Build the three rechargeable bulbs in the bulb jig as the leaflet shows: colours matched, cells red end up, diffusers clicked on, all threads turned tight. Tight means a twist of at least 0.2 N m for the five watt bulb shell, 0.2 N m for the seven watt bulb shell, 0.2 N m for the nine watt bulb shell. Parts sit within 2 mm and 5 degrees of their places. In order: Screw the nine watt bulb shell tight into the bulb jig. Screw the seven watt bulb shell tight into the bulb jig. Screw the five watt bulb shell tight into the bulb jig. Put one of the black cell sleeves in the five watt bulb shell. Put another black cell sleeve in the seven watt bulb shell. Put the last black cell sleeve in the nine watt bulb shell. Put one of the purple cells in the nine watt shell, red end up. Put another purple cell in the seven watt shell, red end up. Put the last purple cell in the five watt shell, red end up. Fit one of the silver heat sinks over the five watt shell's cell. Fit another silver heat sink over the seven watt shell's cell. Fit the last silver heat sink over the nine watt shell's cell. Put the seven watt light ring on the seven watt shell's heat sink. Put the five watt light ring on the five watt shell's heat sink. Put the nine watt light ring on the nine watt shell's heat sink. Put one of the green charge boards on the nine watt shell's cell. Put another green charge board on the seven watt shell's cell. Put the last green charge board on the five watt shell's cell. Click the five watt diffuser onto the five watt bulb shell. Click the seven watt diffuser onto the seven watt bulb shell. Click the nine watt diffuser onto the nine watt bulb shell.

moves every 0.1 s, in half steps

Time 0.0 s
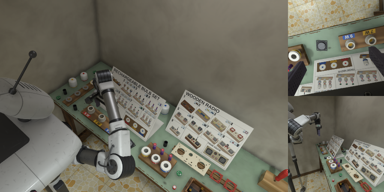C548 R467719423501600500422500562110e489694342

R500500500500500500466
R505504497500502500500
R516510491500504500500
R536520481498510501500
R557530471498518501500e493532460
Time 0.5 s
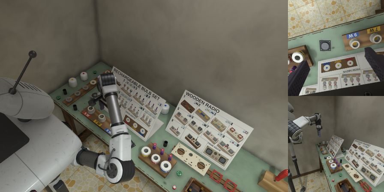C548 R472723420500600500425500567090e490697339

R576540460500522500500e469520439
R588548453502526499500e460520431
R593550450500528500500e460516440
R596552451499530498500e459504450
R597552452499530498500e468508461
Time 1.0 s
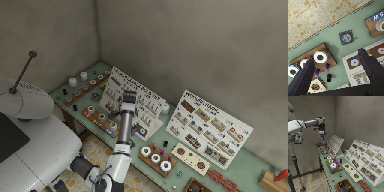C548 R497736407500600500445500584076e480702323

R596552451499528498500e483524471
R596552451499528498500e494532478
R596552451501530497500e497530483
R597552452501530497500e501528490
R596552451499528498500e507528496
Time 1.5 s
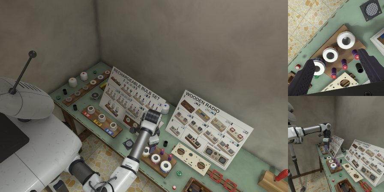C548 R523750394500600500470500595076e478709318

R597554452499528498500e510524501
R597554452499528498500e515526505
R586552457499526498500e517526509
R570550466499524498500
R548546479499518498500
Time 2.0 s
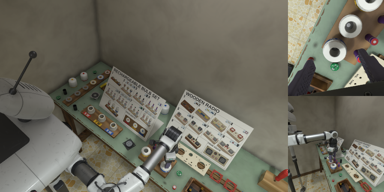C548 R544763383499600500492500600076e482716319

R523536491501512497500
R506522499501506497500
hold
R501502502
hold
hold
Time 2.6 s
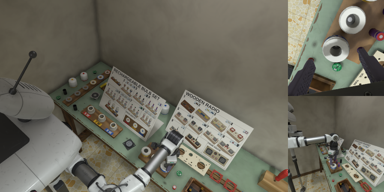C548 R547768382500600500497500600076e483719319

R500506500
R501516502
R503530501
R503544501
R500550500
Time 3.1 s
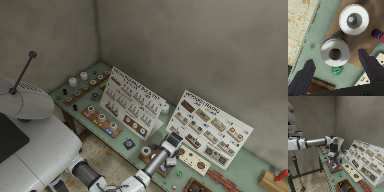C548 R548774382500600500497500600076e483722319

R498550501
R500542500
R500530500
R500518500
hold
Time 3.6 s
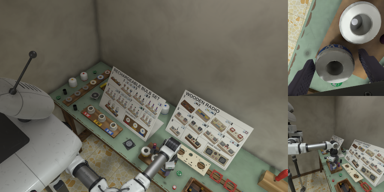C548 R548784382500600500497500600076e483727319

hold
R500500500500500500460
R500500500500500500460
R500500500500500500460
R500500500500500500460
R500500500500500500460
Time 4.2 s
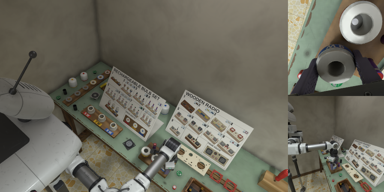C548 R548784382500600500497500600058e483727319

R500500500500500500490
R500500500500500500490
R500500500500500500490
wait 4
R500486500
R500466500
R502436499
R499410503500494500500
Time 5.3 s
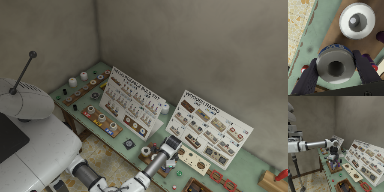C548 R548777382500600500497500600058e483723319

R488394512500478500500
R475394524498464501500
R452414544499458503500
R430444567501456502500
R417472579500456500500
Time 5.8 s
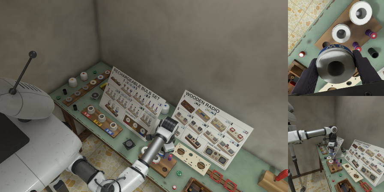C548 R538753392500600500466500594058e483712322

R408490584500454500500
R404498586501454502500
R405502588501454502500
R405502588501454502500
R405500588501454502500
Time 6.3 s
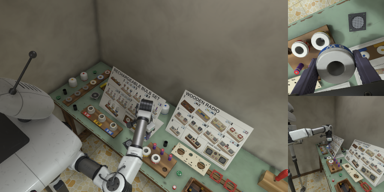C548 R512752415501600499429501571058e489711329

R405500588501454502500e538490561
R407500587501454502500e539486570
R404500586501454502500e539488582
R407502587501454502500e537488592
R410512583501454502500
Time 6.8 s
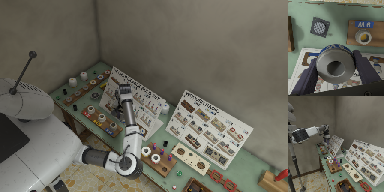C548 R486752438500600499406501534058e499707350

R417524576501456502500
R437548558501462502500
R458566536501466502500
R480560517503474501500
R494540506502484499500
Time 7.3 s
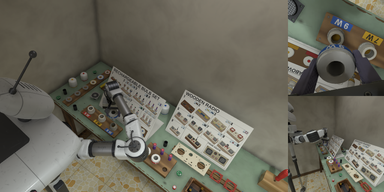C548 R472765452500600500400500500058e506713368

R498520501
hold
hold
hold
R499510494
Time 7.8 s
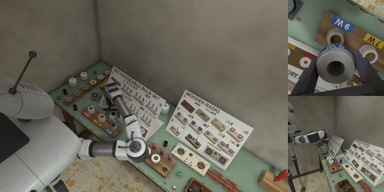C548 R471767452500600500400500498058e506714368

R497520488
R499526487
R498528489
R499526494
R499524498
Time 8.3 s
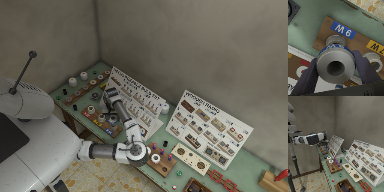C548 R471775449500600500400500498058e506718366

R499522498
R500520500
R500512500
hold
hold
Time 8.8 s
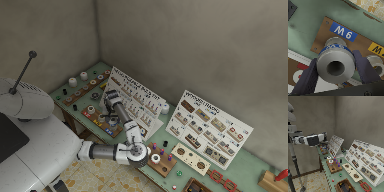C548 R471778449500600500400500498058e507720366

R500500500499546498500
R500500500499592498500e495468499
R500500500499610498500
R500500500499612498500
R500500500499612498500
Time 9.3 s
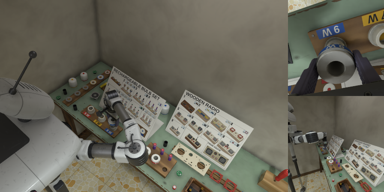C548 R471778449499600501434499575058e505714365

R500500500497612499500
R500500500497612499500
R500500500497612499500
R500500500497612499500e494476506
R500500500497612499500e500496504
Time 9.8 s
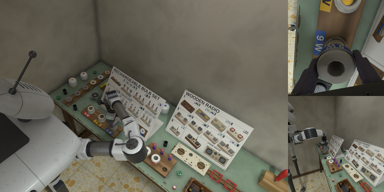C548 R471778449500600501532499595058e503706365

R500500500497612499500
R500500500496612500500e501498506
R500500500496612500500e505506504
R501500502498612501500
R501500502498612501500e502504503
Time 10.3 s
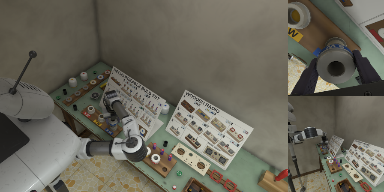C548 R471778449501600501598499519058e503705365

R501500502498612501500e505514504
R501500502499612503500
R501500502499612503500e500502500
R501500502501612502500e501504497
R501498502500612500500e499492498
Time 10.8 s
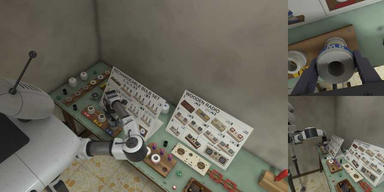C548 R471778449501600500565499424058e503705366

R501500502500612500500e503508498
R501498502500612500500e502508496
R503498501500612500500
R503498501500604500500e502506499
R503498501500566500500
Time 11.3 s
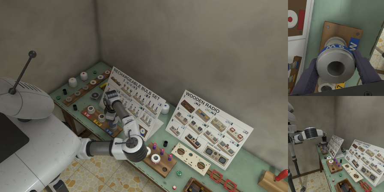C548 R471779449500600500478500402058e503706366

hold
hold
hold
R503498501500500500510
hold
hold
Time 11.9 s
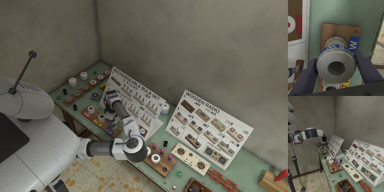C548 R471778449500600500468500405067e504706366

hold
R500500500500474500500e504514500
R498500501500430500500
R498502501500398500500
R500502500500388500500
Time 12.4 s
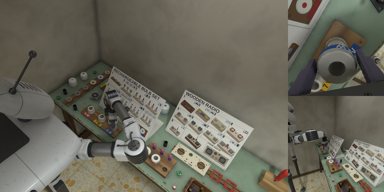C548 R471778449500600500512500401068e505710366

R499500498501388502500
R500500500501390502500e508536498
R500500500502390499500
R500500500502388499500
R500500500500388500500
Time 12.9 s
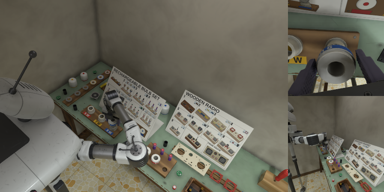C548 R471778449500600500596500472068e506718366

R500500500500388500500
R500500500500388500500e505532504
R498500501500388500500
R498500501501388502500
R500500500501388502500
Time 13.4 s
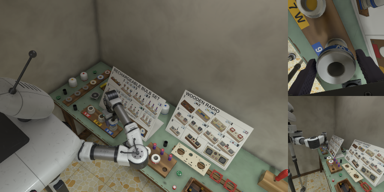C548 R471778449500600500572500570068e508726366

R502500499500390500500
R500500500500390500500
R500500500500388500500
R501500502500388500500e501522506
R500500500500388500500
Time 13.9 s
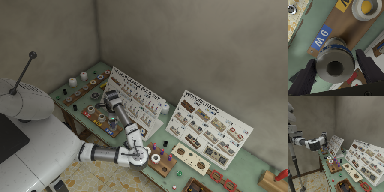C548 R471779449500600500475500597068e508731367

R500500500500388500500
R500500500500388500500
R500502500500388500500e501484497
R500500500501388502500
R499500498500390500500
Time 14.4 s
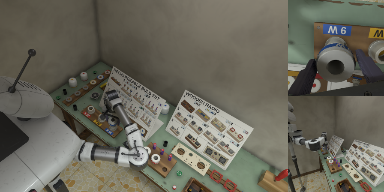C548 R471778449500600500403500526068e508731367

R500502500500414500460
R501500502500458500460
R500500500500490500460
hold
hold
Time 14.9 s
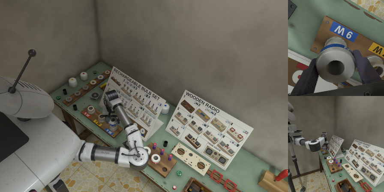C548 R471778449500600500400500497058e508733367

R500500500500500500490
R500500500500500500490
R500500500500500500490
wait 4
R500500500500548500500
R500500500500594500500
R500500500500610500500
R500500500499612498500
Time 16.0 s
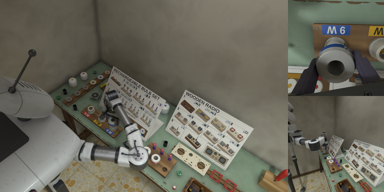C548 R471779449500600500414500550057e508730367

R500500500497612499500
R498500501497612499500
R498500501499612498500
R498500501499612498500
R498500501497610499500
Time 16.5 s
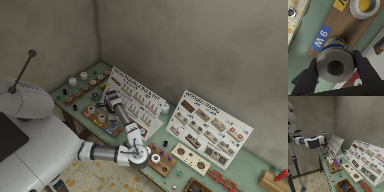C548 R471779449500600501502499600057e507725366

R498500501498610501500e498482504
R498500501498612501500
R498500501498612501500
R499500503498612501500
R499500503498612501500
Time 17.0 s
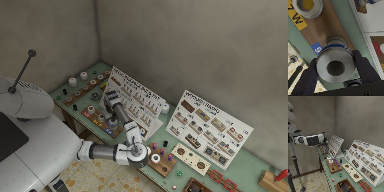C548 R471779449500600501588499548057e507719365

R499500503498612501500e498480504
R499500503498612501500
R500500504498612501500
R500500504498612501500
R502500503500612500500
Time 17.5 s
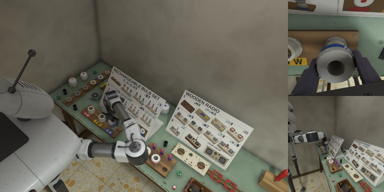C548 R471779449500600500585500448057e505712366

R502500503500612500500
R502500503500612500500
R504500502500612500500
R504500502500612500500e491474501
R504500502499604498500e498490501
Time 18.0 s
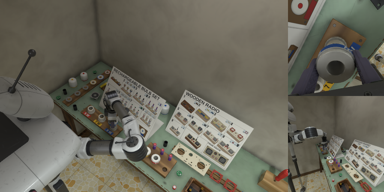C548 R471779449500600500497500400057e503704366

R503500501499566498500
hold
hold
R504500500500500500500
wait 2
R504500500499500498510
hold
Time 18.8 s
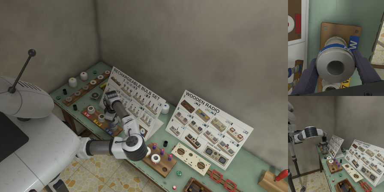C548 R471779449500600500468500405057e503704366

hold
hold
hold
hold
R500498500500492500500
